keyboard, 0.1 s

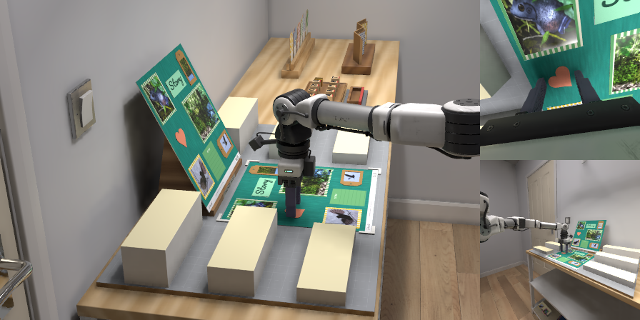R 93 714 1355, 0 100 0, 23 0 97, 50. Base. Camera 746, -1 41 91, 100 3 0

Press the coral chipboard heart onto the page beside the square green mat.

-
